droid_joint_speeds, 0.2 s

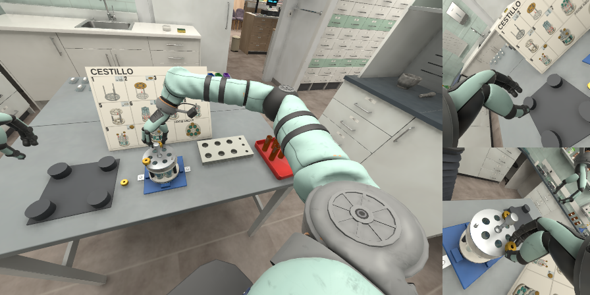R joints 84 59 -68 85 140 -76 -31, 542 -137 116, 0 0 -100, 1 100 0, 16, tips 12 25 104, 20 53 105, 5 53 104. L joints 120 63 -104 98 104 -54 60, 588 136 202, 0 0 -100, -94 34 0, 28, tips 13 -19 105, 20 -59 106, 5 -60 106. Torso joints 220. Base. Camera 143 -52 494, 51 -47 -71, -60 -79 9

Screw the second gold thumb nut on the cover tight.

[0.13, 0.41, -0.33, 0.79, -1.20, 1.17, 1.65, 1.00, 0.000, 0.000, 0.000, 0.000, 0.000, 0.000, 0.000, 0.000, 0.000, 0.00, 0.00, 0.00, 0.00, 0.00, 0.00, 0.00, 0.66, 0.000, 0.000, 0.000, 0.000, 0.000, 0.000, 0.000, 0.000, 0.000, 0.000, 0.000, 0.000, 0.00]
